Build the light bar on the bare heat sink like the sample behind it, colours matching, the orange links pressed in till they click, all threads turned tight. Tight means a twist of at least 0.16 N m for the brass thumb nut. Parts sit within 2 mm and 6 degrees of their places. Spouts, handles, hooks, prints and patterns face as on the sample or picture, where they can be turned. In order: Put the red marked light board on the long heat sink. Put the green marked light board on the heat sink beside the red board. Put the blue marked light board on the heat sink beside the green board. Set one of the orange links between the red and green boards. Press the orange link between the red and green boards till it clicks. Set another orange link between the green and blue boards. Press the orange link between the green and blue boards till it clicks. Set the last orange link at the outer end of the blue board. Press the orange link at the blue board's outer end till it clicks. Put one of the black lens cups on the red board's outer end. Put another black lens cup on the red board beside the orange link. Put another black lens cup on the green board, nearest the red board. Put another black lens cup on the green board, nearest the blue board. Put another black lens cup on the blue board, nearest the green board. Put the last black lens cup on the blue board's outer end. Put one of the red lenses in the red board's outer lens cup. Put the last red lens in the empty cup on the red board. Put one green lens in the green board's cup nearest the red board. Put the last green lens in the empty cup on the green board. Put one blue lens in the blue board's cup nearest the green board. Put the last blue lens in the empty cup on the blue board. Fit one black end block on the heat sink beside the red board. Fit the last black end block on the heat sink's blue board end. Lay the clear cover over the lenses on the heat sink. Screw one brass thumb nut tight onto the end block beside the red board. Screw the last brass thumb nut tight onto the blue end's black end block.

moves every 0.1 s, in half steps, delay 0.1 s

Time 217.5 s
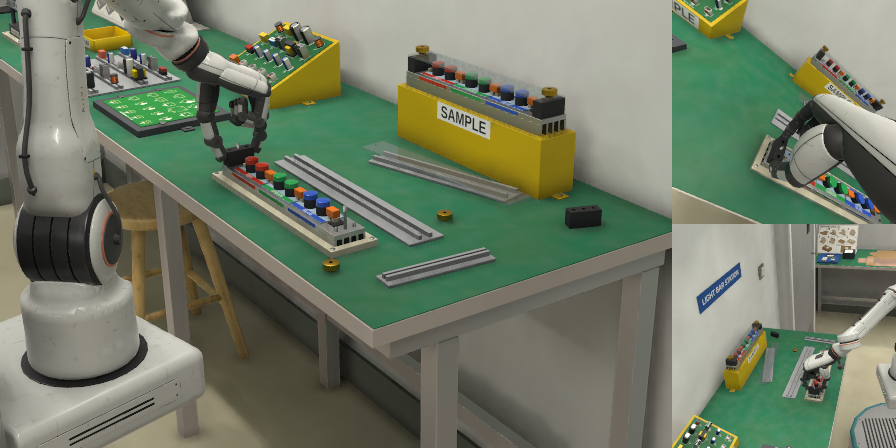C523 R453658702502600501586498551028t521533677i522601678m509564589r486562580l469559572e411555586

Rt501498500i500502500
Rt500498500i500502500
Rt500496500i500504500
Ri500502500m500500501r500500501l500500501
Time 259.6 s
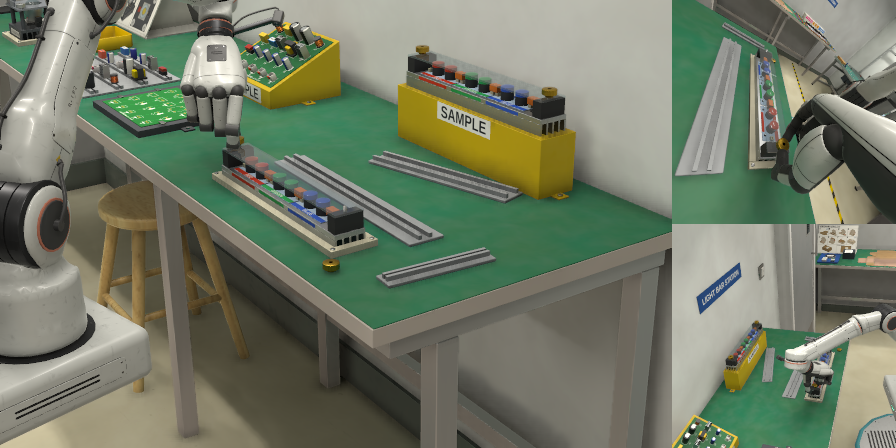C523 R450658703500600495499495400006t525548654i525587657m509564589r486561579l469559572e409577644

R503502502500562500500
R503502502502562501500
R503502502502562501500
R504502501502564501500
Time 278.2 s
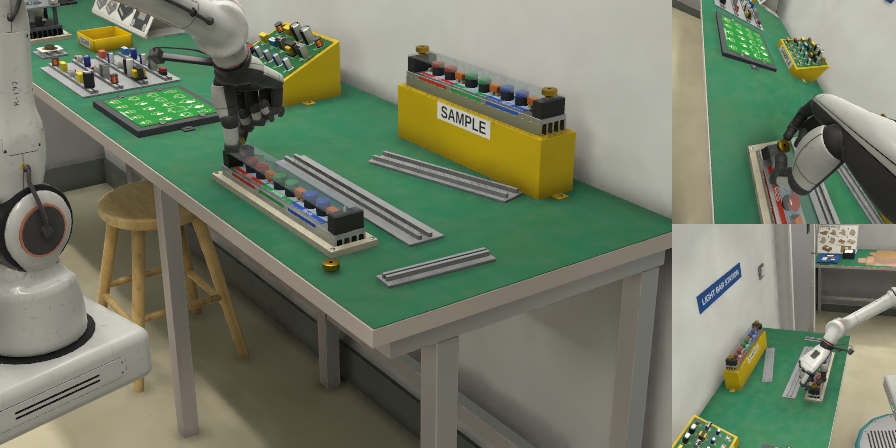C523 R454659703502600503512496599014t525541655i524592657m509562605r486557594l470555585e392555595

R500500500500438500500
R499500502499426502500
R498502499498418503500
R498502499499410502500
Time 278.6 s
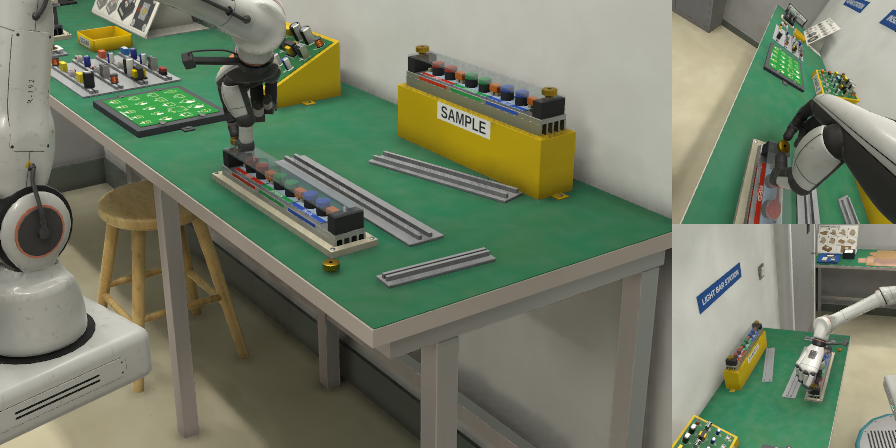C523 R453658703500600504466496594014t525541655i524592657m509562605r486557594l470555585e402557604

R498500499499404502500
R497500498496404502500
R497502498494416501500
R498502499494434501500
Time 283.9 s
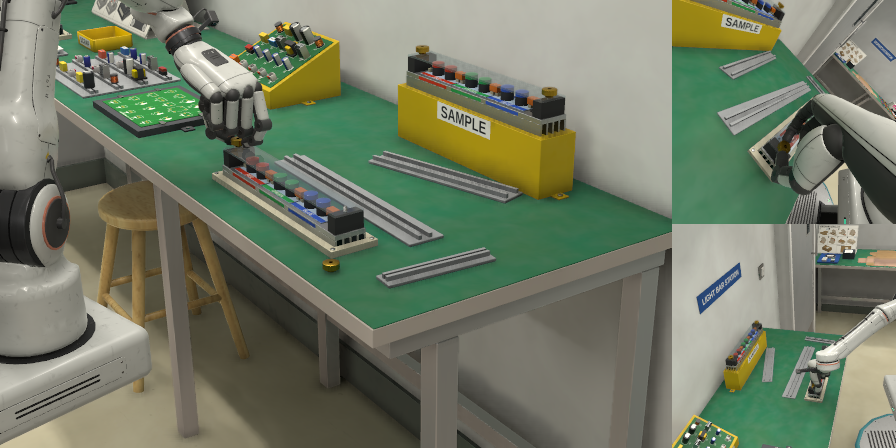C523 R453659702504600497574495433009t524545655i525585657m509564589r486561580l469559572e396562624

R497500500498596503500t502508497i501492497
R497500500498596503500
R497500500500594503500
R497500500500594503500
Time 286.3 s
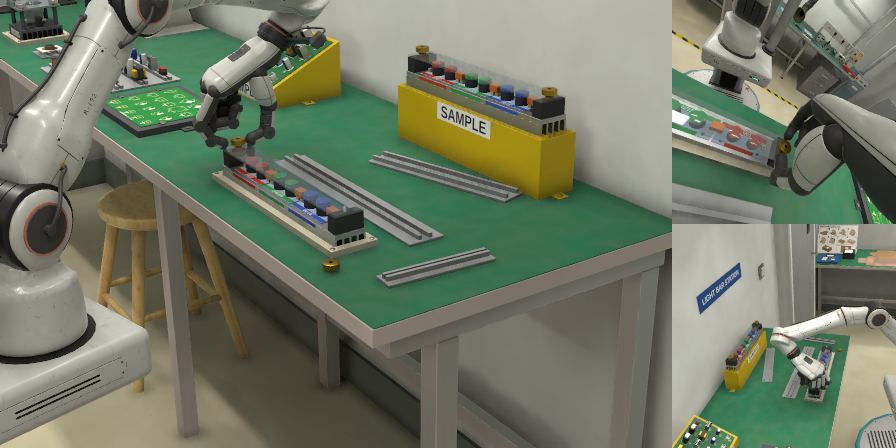C523 R452659703496600498409496459015t524541654i524593657m509562603r486557591l470556580e424579639

R497498498498430499500m500500502l500500502
R497498498497422500500l500500503
R497500498497414500500
R498500496497408500500
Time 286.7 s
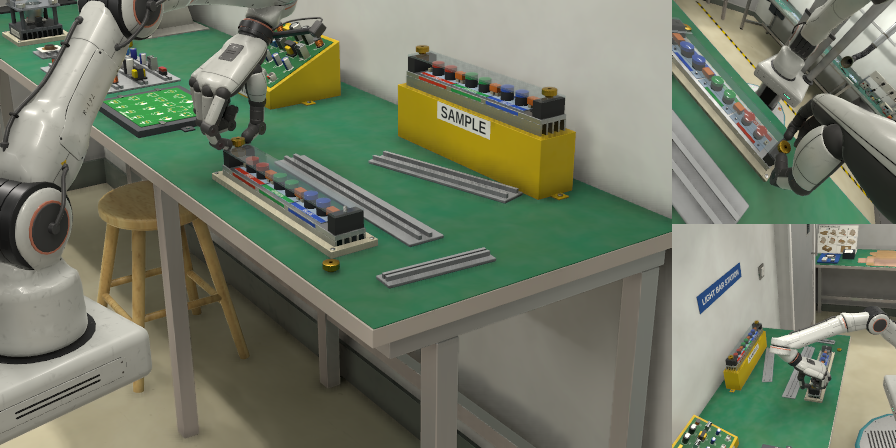C523 R452659703497600497442496418015t524541654i524592656m509562605r486557593l469556583e420581645

R499498494498404499500l501500501
R499496494498406499500
R501496496498404499500
R501496496498404499500
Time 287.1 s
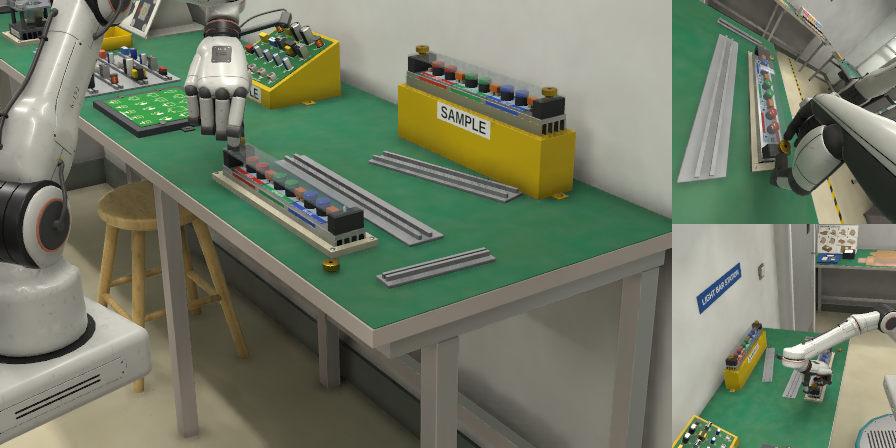C523 R452659702499600496510496401015t524541654i524592656m509562605r486557594l470556584e409576644

R501496496500404497500
R501496496500406497500
R500496497501404498500
R500496497501404498500
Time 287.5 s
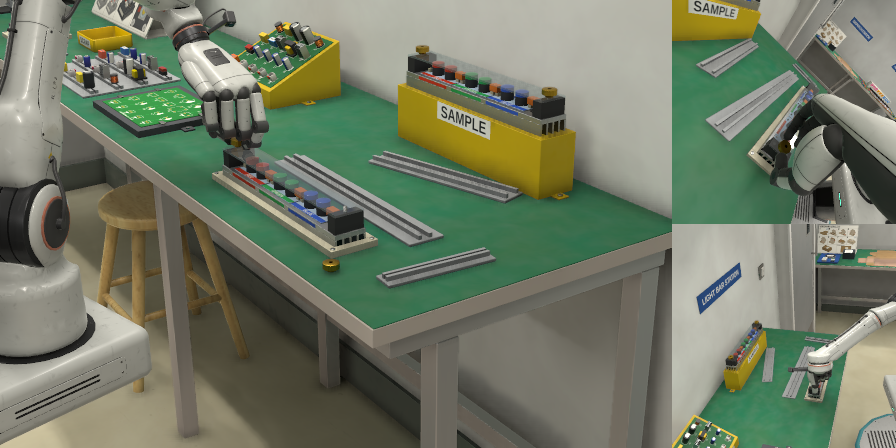C523 R453659702502600495573495431015t524541654i524592656m509562605r486557594l470556584e399565631

R501494496501404498500
R501494496501404498500
R502496497503408500500
R502498497503410500500
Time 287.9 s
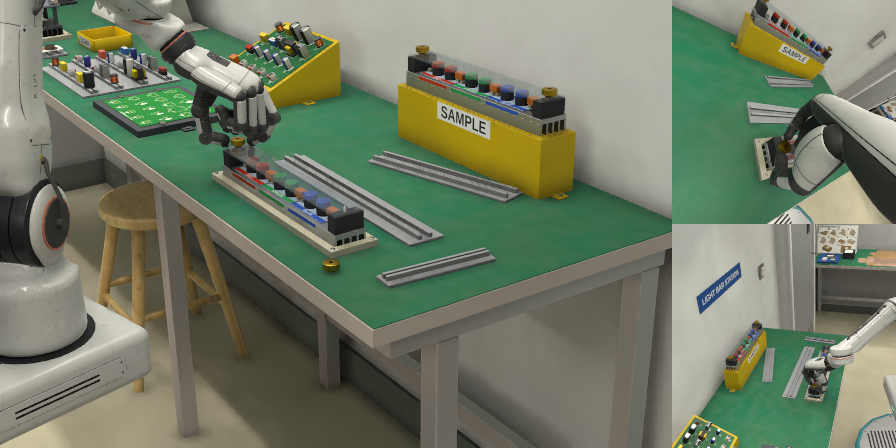C523 R453659702504600497600496497015t524541654i524592656m509562605r486557594l470556584e393557610

R502498497503420500500
R502496497504428501500
R501496498504438501500
R501496498503452500500
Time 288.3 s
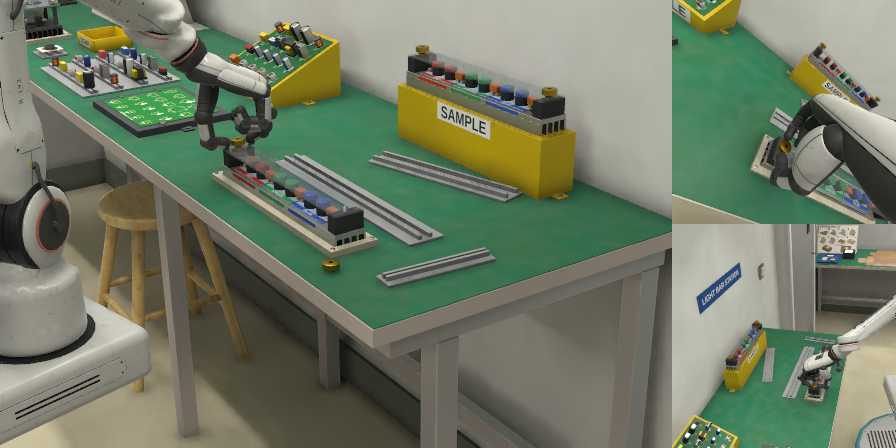C523 R454659702503600500585497553015t524541654i524592656m509562605r486557594l470556584e389554594

R502498497503466500500
R504498498503470500500
R504498498503470500500
R503498500502470501500
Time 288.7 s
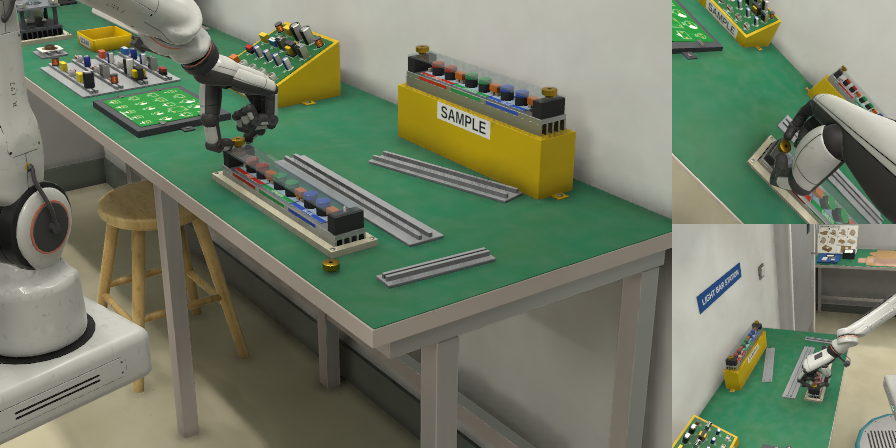C523 R454659702504600501567497574015t524541654i524592656m509562605r486557594l470556584e388554590

R503498500502470501500
R503498500502470501500
R502498497502470501500
R501500498500470500500
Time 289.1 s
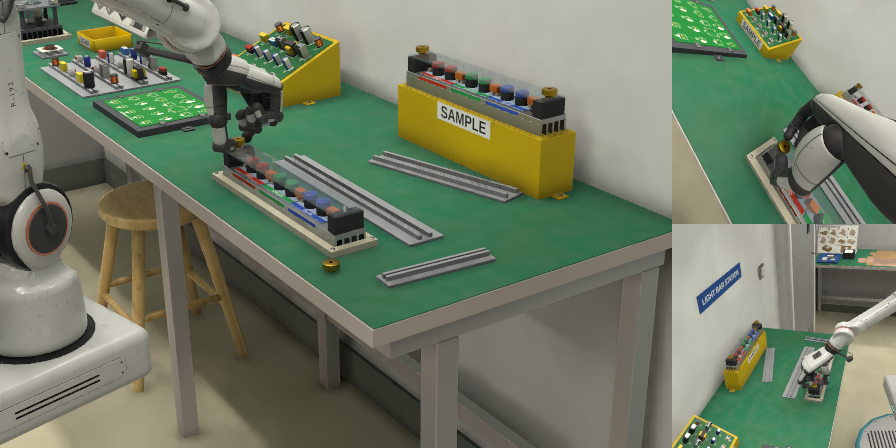C523 R454659702503600502548497588015t524541654i524592656m509562605r486557594l470556584e388554591

R501500498500470500500
R501500498502470501500
R500498500502468501500
R500498500499460502500
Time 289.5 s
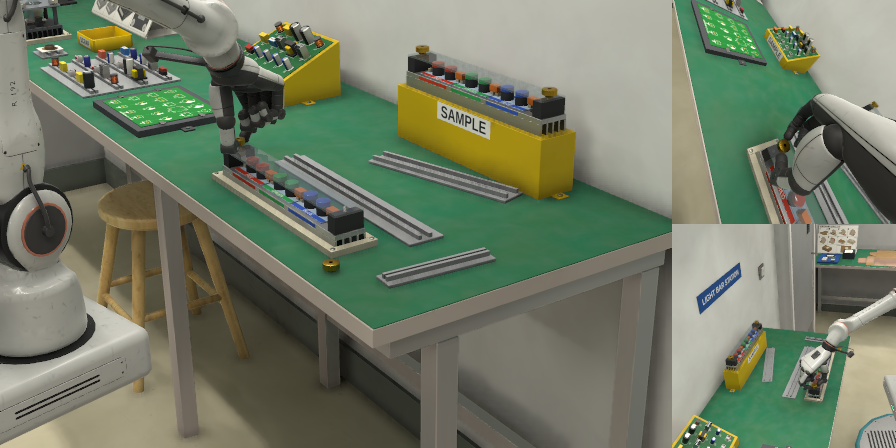C523 R454659703502600503527496596015t524541654i524592656m509562605r486557594l470556584e390554593

R500498500499452502500
R500500500502450501500
R500500500502444501500
R500500500499432502500
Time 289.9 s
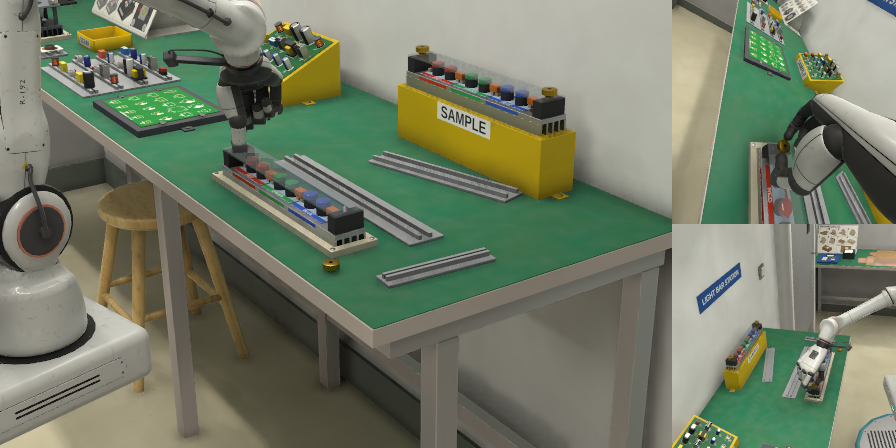C523 R454659703501600504491496600015t524541654i524592656m509562605r486557594l470556584e395555598

R500500500498420503500
R498502499498412503500
R497502498498406503500
R497500498498404503500
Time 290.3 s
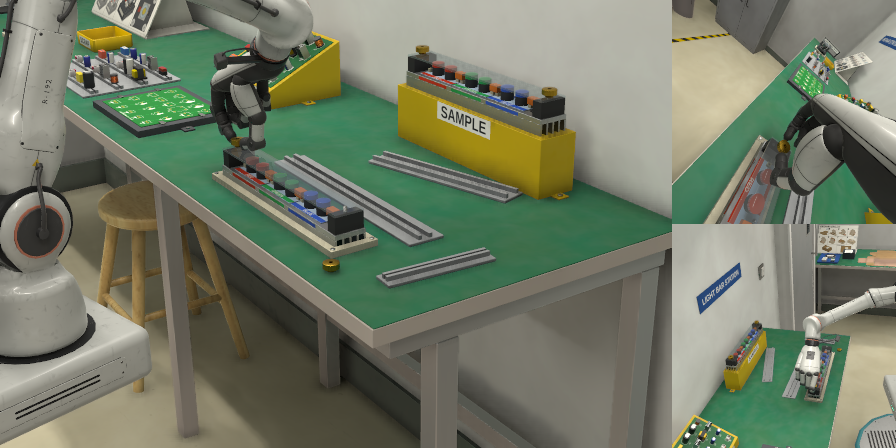C523 R453659703499600504436496576015t524541654i524592656m509562605r486557594l470556584e408559609

R498500499496408502500
R498502499496426502500
R497502498496448502500
R498500496494472501500
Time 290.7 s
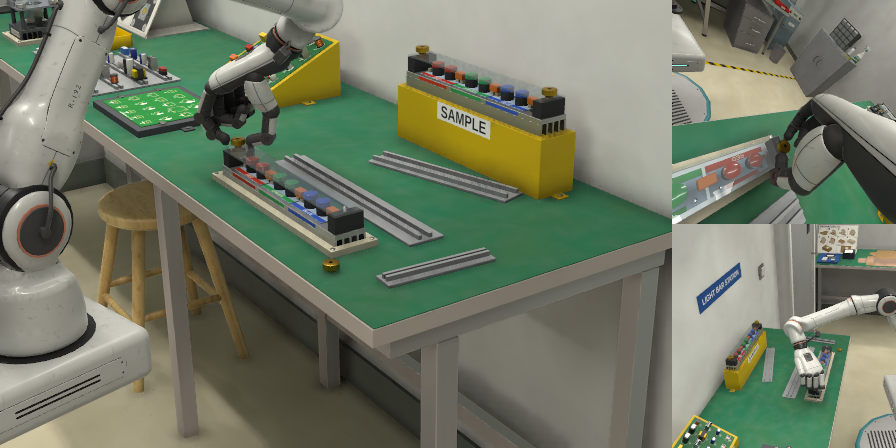C523 R453659704496600503403496526015t524541654i524592656m509562605r486557594l470556584e420568624

hold
hold
R500500497
Rt500502500i500497500
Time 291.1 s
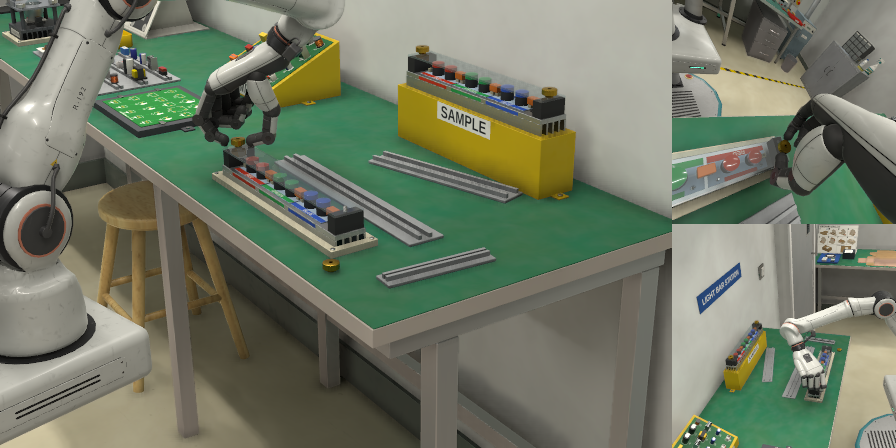C523 R453659703496600501402496518015t524541654i524592656m509562605r486557594l470556584e422571628

Rt500505500i500495500
hold
Ri500495500
Rt500497500i500495500
Rt501500499i501497499
Rt501507497i501492496m500500496r500501497l500500497
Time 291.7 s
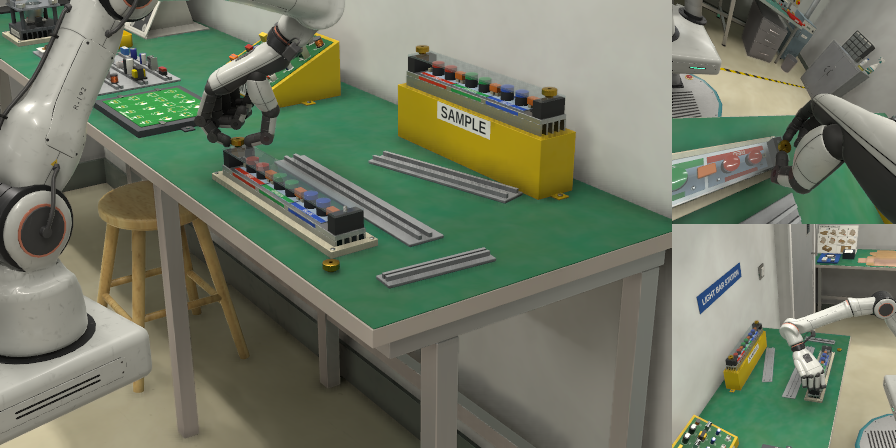C523 R453659703496600500402496518010t524543655i525587657m509562605r486557594l470556584e422571628

Rt502514494i503487492r500500496
R500498497500504500500t502515494i503486492m500500495r500500496l501500496
R502498497502522501500t502515494i503484493m500500495r500500496l501501496
R502496497502544501500t501513495i502487494r500500496
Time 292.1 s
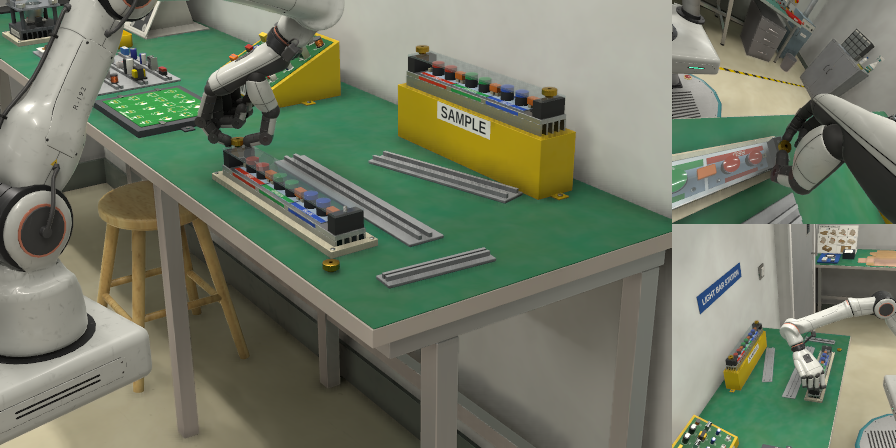C523 R453659704496600500402496521006t525546653i526585655m509562600r486557590l470556581e422571628

R504496495503560500500t500510497i501489496m500500496r500501496l501501497
R502496497501568498500t501512496i502487494m500500496r500501496l500501497
R502496497501572498500t501513495i503485493m500500496r499501496l500501497
R502498497503572500500t501514494m500500496r499501496l500501497
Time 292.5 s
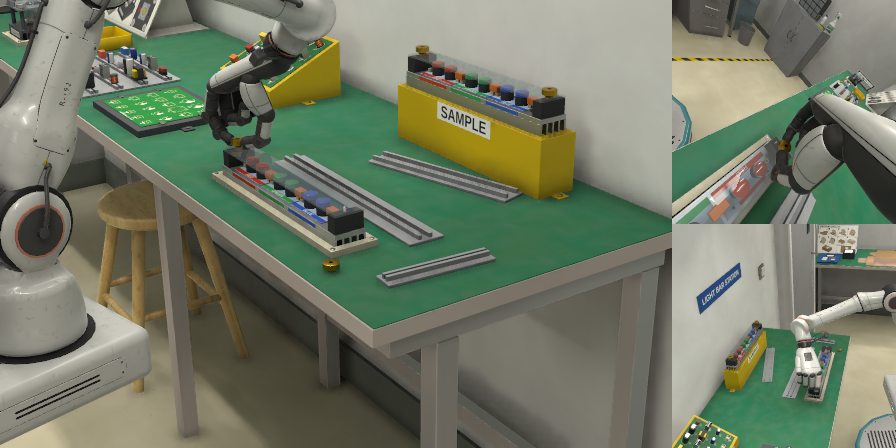C523 R453659703496600501422497562006t525546654i525586656m509562595r486558585l470558576e416564619

R504498495504572498500m500501496r499501496l500501497
R504498495502572497500
R504498495502572497500m500502498r500502498l500501498
R504498495502572497500
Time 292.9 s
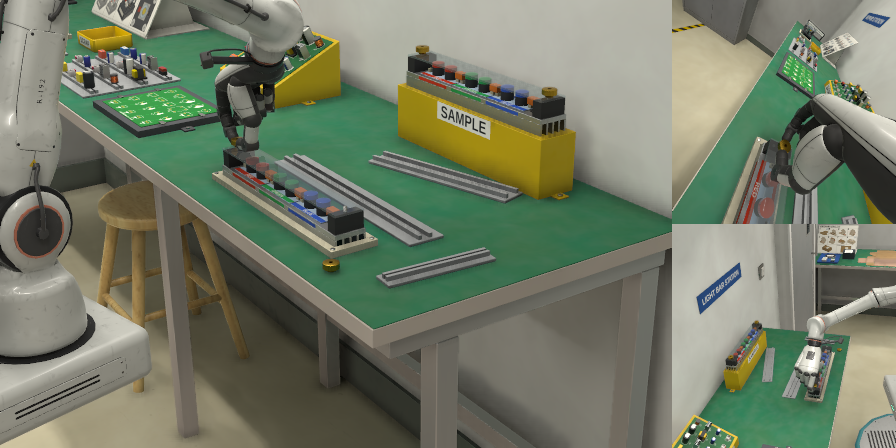C523 R454659703498600502464497593006t525546654i526585656m509563590r486559580l469559573e405558607

R501498496502566497500
R501498496501560498500
R501498496501552498500
R501498496502542497500
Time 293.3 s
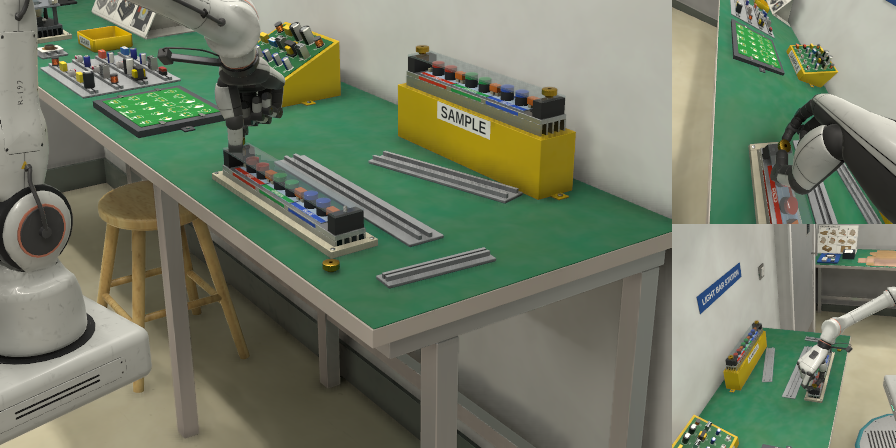C523 R454659703499600503512497599007t525546654i526585656m509564590r486560580l469560572e394555597

R501498496500536497500
R500498497500534497500
R500498497501534498500
R500496497500532500500
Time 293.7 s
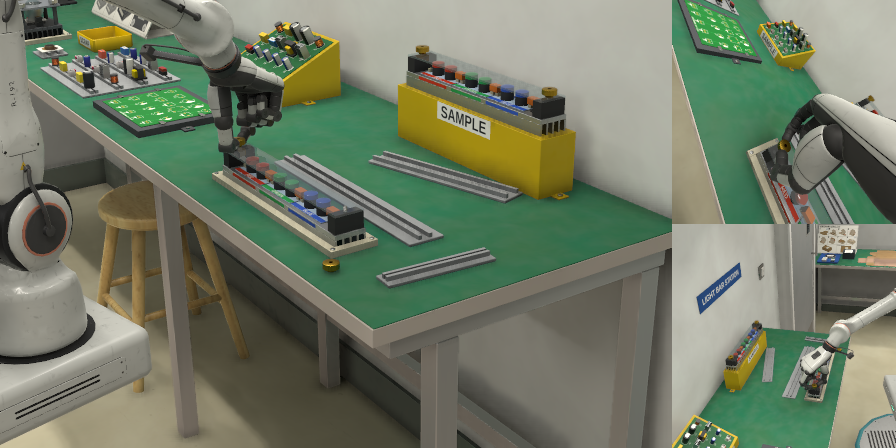C523 R454659702502600503539496592007t526546654i526585656m509564590r486560580l469560572e389554592

R500498497500530500500
R500498497500530500500
R500496497500530500500
R498498499500532500500
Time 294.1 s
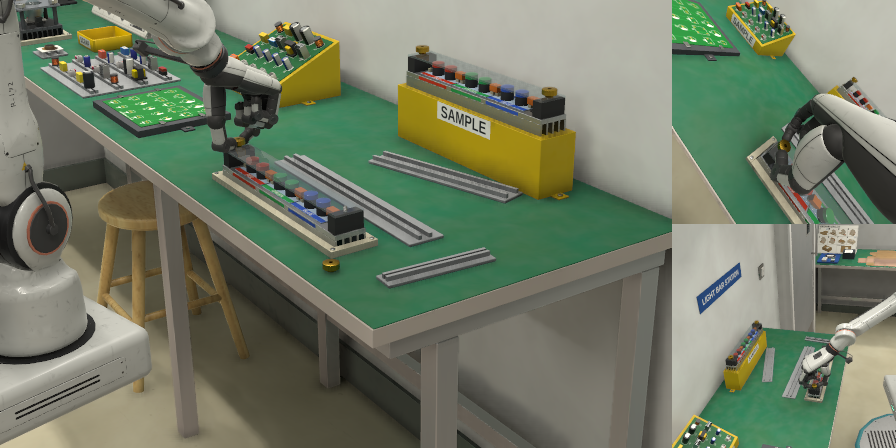C523 R454659702502600502559497580007t526546654i526585656m509564590r486560580l469560572e388554590

R498498499500536500500
R498496499500538500500
R498496499498540499500
R498498499498550499500
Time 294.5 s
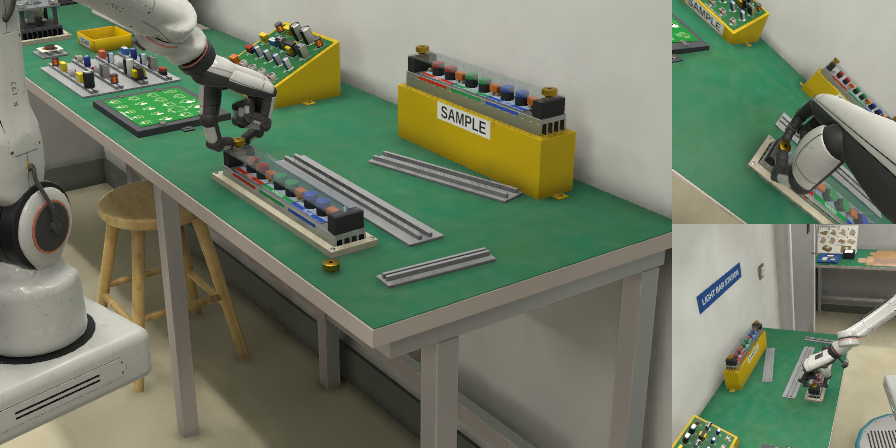C523 R454659702503600502579496562007t525546654i526585656m509564590r486560580l469560572e388554590

R497496498500564500500
R497496498500570500500
R497496500498572499500
R497496500497572500500
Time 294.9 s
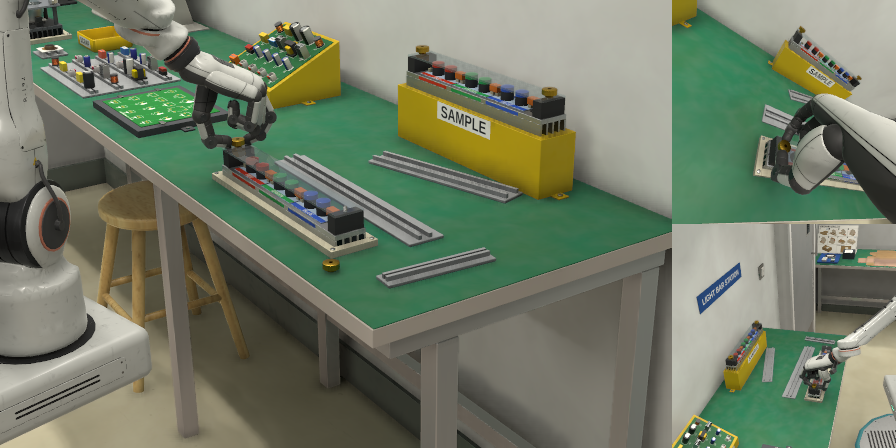C523 R453659702504600501598496519007t525546654i526585657m509564590r486560580l469560572e390555597

R497496500497572500500
R497498500497574500500
R497498500499572502500
R498498499499570502500
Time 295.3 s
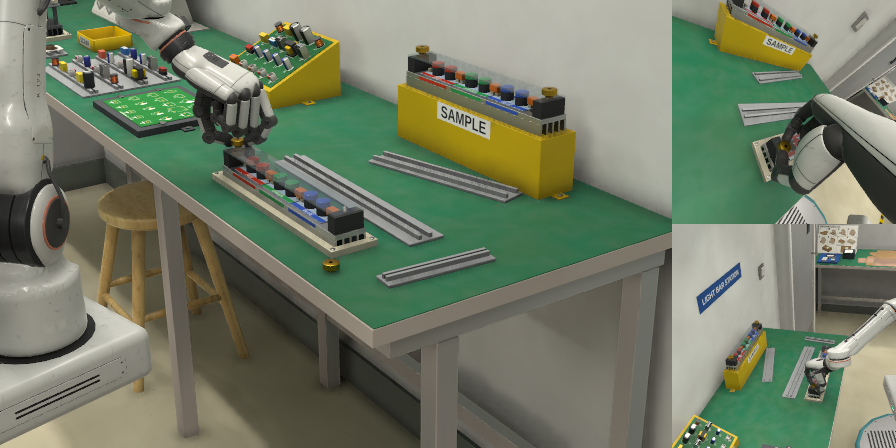C523 R453659702505600498594495465007t524546654i526585657m509564590r486560580l469560572e394558614

R498498499498572503500
R497498500498572503500
R497498500498570503500
R498498499499572502500
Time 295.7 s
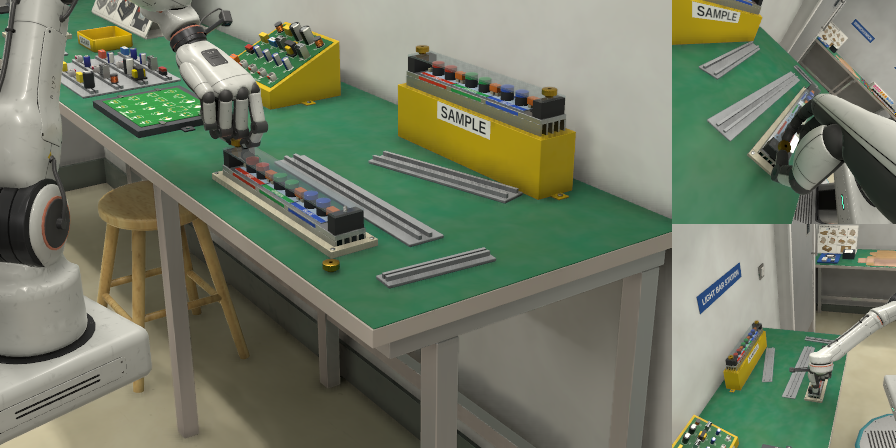C523 R453659702504600496563495422007t524546654i526585657m509564590r486560580l469560572e398565630

R498498499500574503500
R498498499500572503500
R498498499500572503500
R498500499500570503500
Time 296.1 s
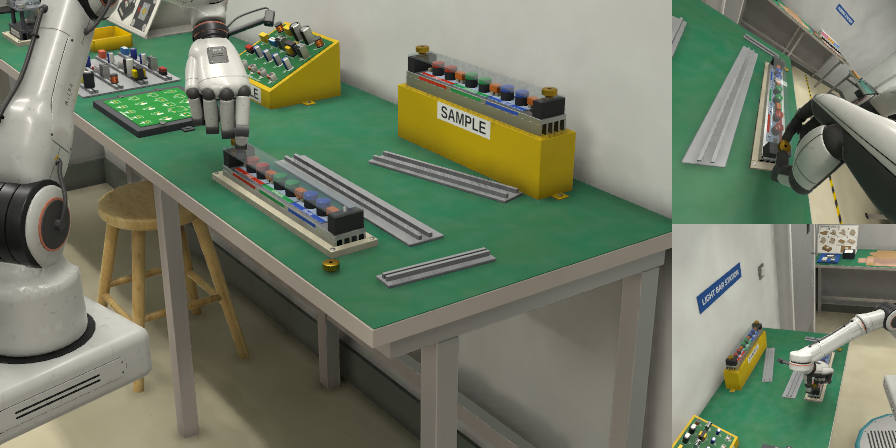C523 R452659702502600495514495401007t524546654i526585657m509564590r486560580l469560572e406574642

R498500499500572503500t503515493m500500499r499501499
R498498499502572504500
R498500499503570502500
R501500498503570502500
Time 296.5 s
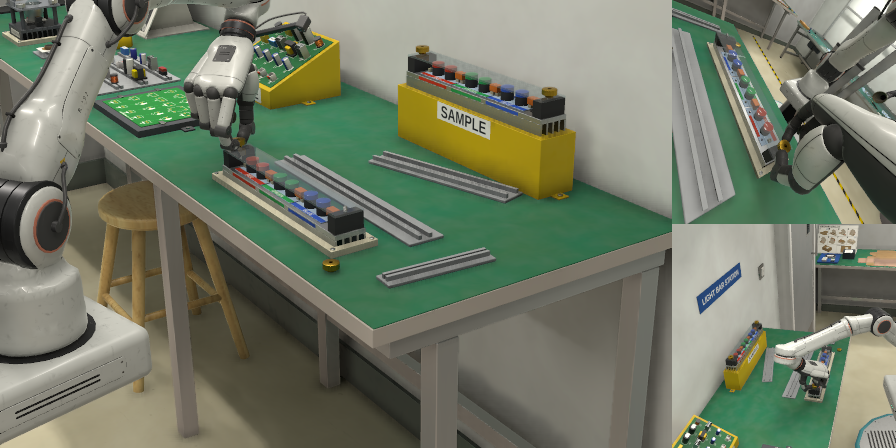C523 R452659703500600495461495408007t526546654i526585656m509564589r485561579l469560572e414581647

R501498498503572502500
R501498498503574502500
R501498498505572504500
R501498498505562504500
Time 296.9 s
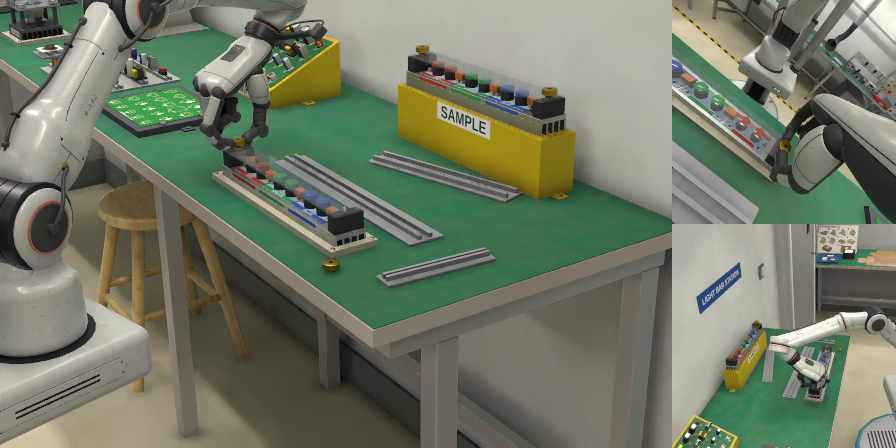C523 R452659703498600495419496441007t526546654i526585656m509564589r485561579l469560572e421582644

R501498498506550502500t501512495i501488494
R500498497506528502500t500504498i500495498
Rt500499500i501500500
Rt500499500i501501500
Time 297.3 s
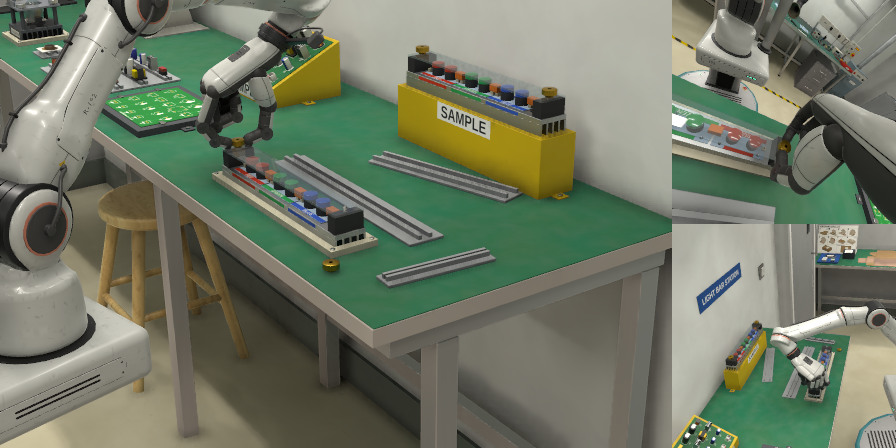C523 R452659703497600497406496467008t525545654i525585656m509564589r485561579l469560572e424579639

Rt500499500i500502500
Rt501498500i500502500
Rt500496500i499504500
Ri500504500
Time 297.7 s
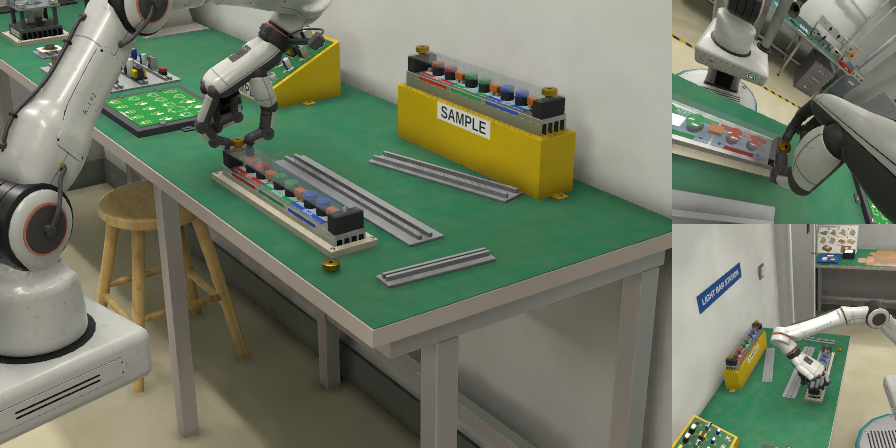C523 R452659703496600498406496467011t526543654i526588656m509564589r485561579l469560572e424578638

Rt500497500
Rt500498500i500502500r501500500l499500500
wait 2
Ri500499500
hold
Rr499500500l501500500
R501498498500498500500t500501500
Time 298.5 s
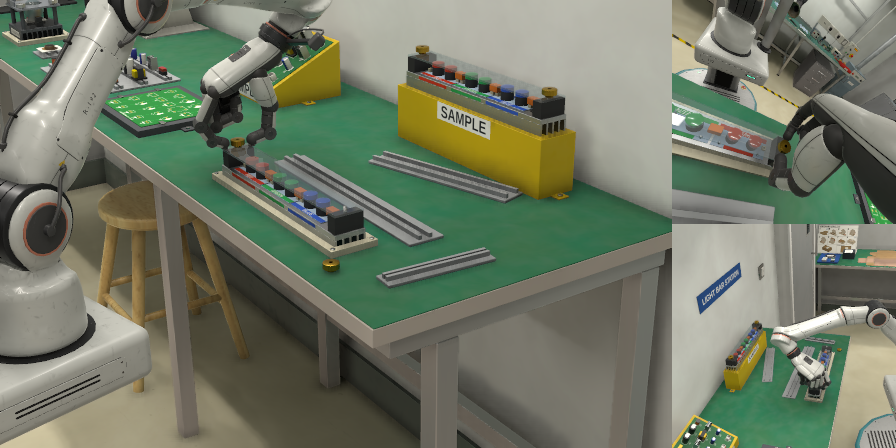C523 R452659703496600498406496467017t526539654i526591656m509564589r486561579l468560572e424578638

R500498497500480500500
R497500498500458500500t500502500i500501500m500499504r500499502l501498503
R496500499498440499500i499501500m500499508r500496504
R497498498498430499500t499502501r500496504l501499503
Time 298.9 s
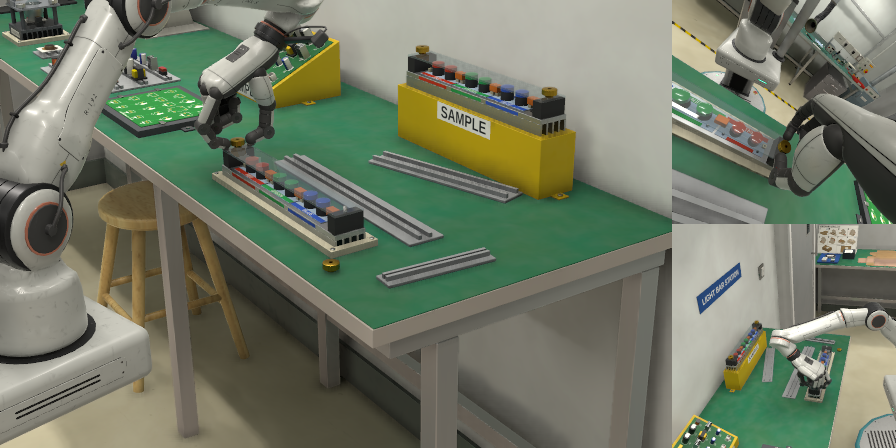C523 R452659703496600498415496448015t526540654i526591656m509563591r486560581l468558573e423580641

R497500498497420500500m500499505r500498504l501500502
R497498498497412500500m500499503l501500502
R497500498497406498500m500499503r500500503l500500502
R498498496497404498500t499499500l500500502
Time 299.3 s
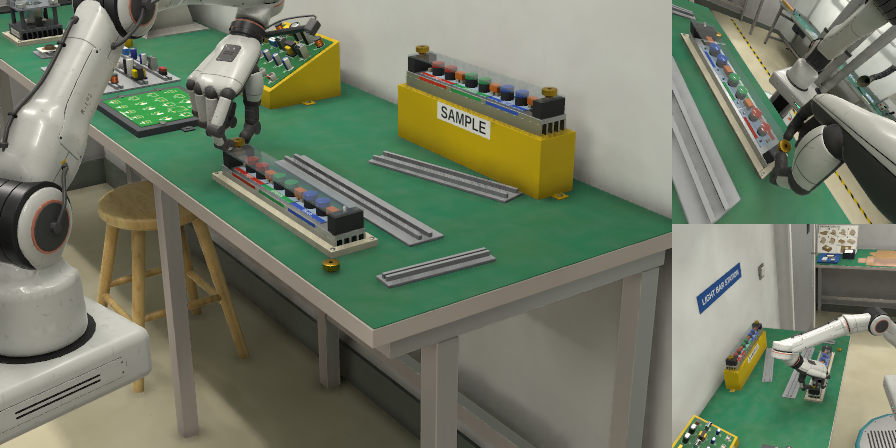C523 R452659703498600497461496408013t525542654i525591656m509562598r486557585l469558576e417581646

R499498494498406499500m500500503r500500503l500500502
R501498496498404499500l501500502
R501496496498406499500i500501501m500500502r500500503l501500502
R501496496498404499500l500500502
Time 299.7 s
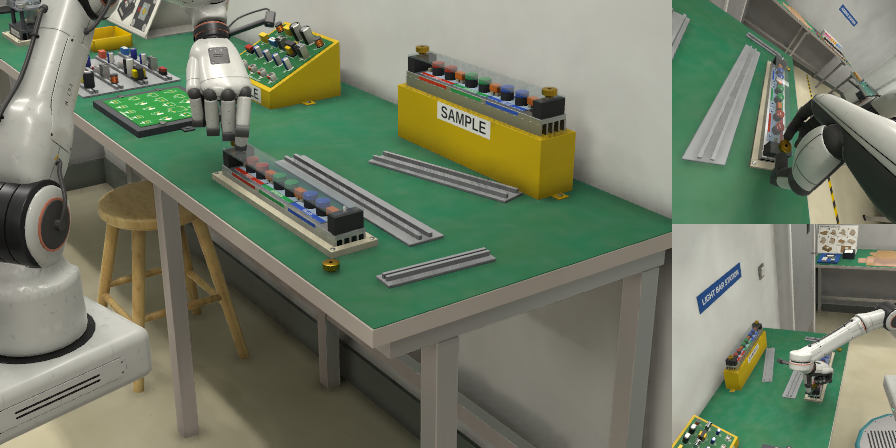C523 R452659702500600495531495405014t524541654i525591656m509562601r486557588l469558579e406573641

R501496496501404498500r500501502l500499502
R501496496501406498500
R501496496501406498500l501499501
R500496497501402498500l501499501
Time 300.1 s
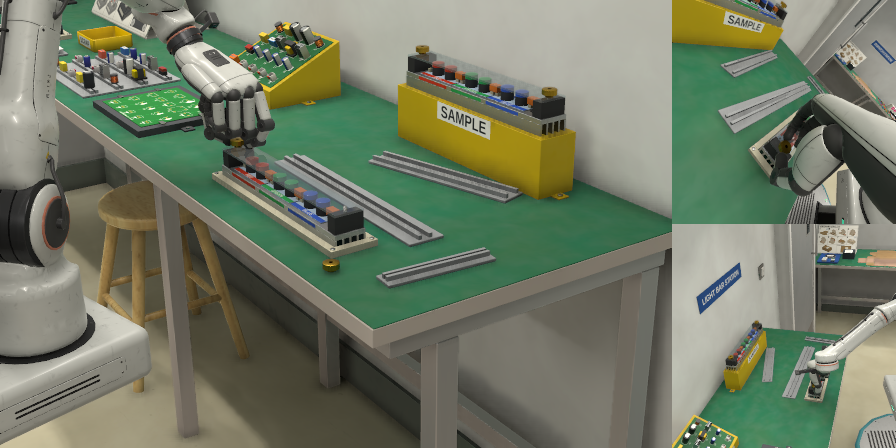C523 R453659702503600496586495448014t524541654i525592656m509562602r486557591l469557581e397562625

R500496497503406500500
R501498496503406500500
R502498497503410500500
R502498497503420500500
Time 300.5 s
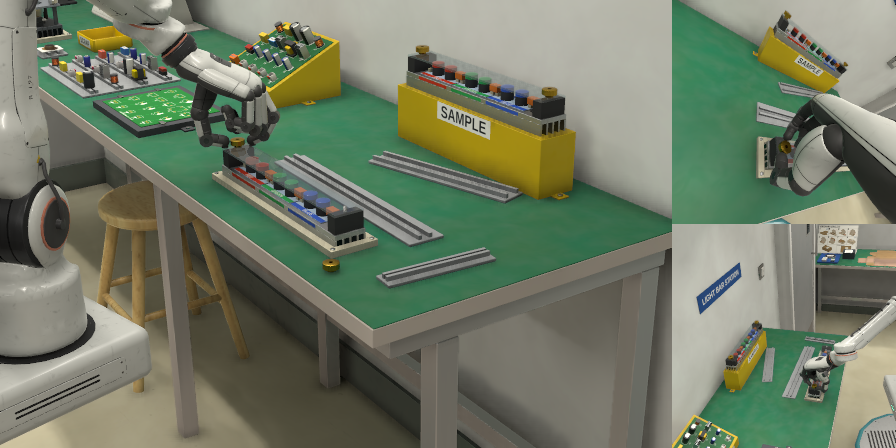C523 R453659702504600498599496517014t524541654i525592656m509562602r486558591l470556582e392556604

R501498498504430501500
R501498498504440501500
R501498498503456500500
R501498498503466500500
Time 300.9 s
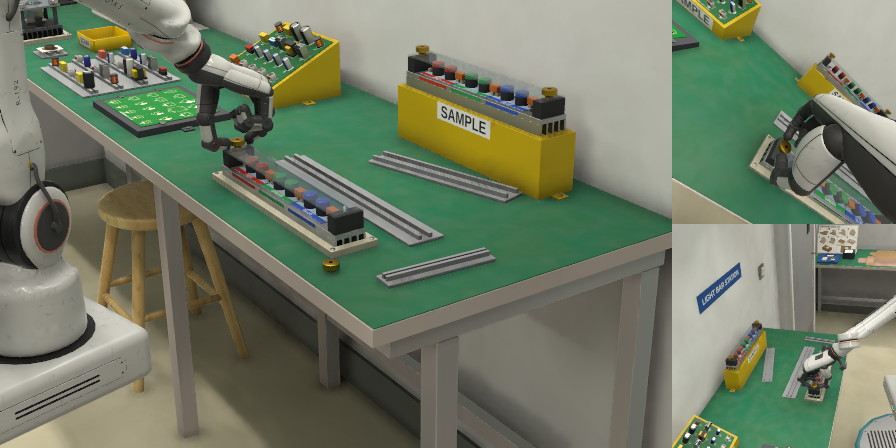C523 R453659702504600500579497562014t524541654i525592657m509562602r486558591l470556582e389554592

R501498498503470500500
R504498498502470501500i499500500
R504498498502470501500
R504500498502470501500
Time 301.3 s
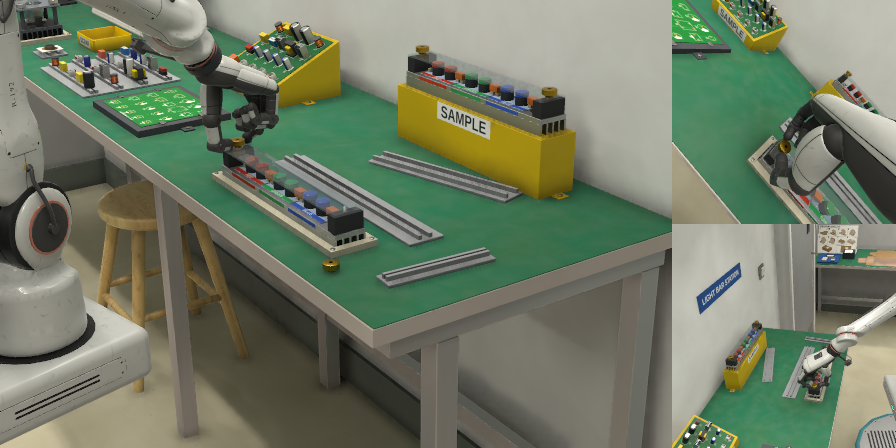C523 R454659702503600501562497579014t524541654i524592657m509562602r486558591l470556582e388554590

R501500498502470501500m500500501r500500501l500500501
R503498500502470501500
R501498498500470500500
R501500498500470500500m500500501
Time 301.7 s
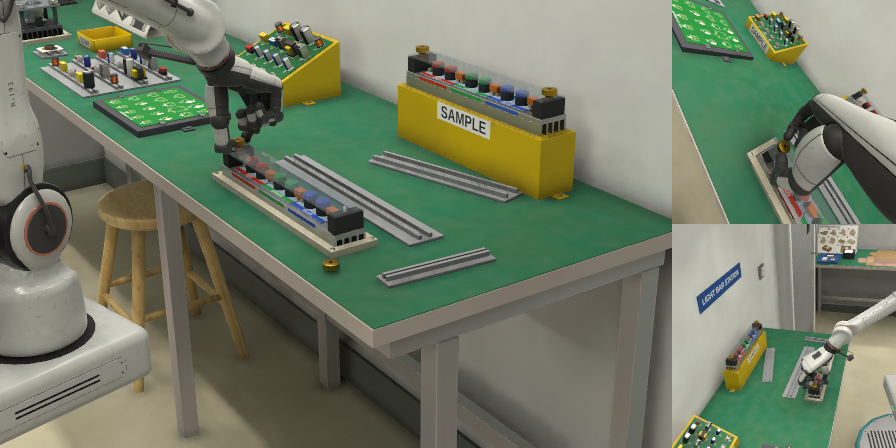C523 R454659702503600503542497591014t524541654i524592657m509561602r486557592l469556583e388554591

R500500500502470501500m500500502r500500501l501500501
R502500501502470501500
R501500498500462500500
R500500500499454502500
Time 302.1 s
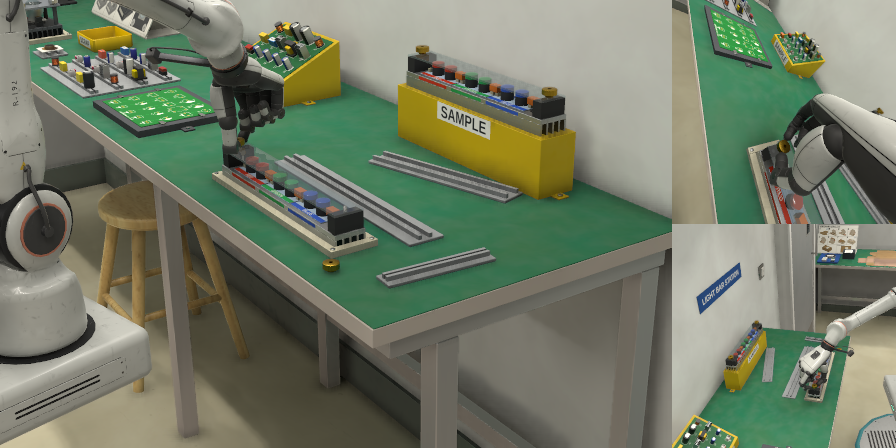C523 R454659703502600503520496598014t524541654i524592657m509561604r486557593l470556584e391554594

R500500500500450503500t500500501
R500500500500446503500
R500500500500432500500
R500500500499420502500
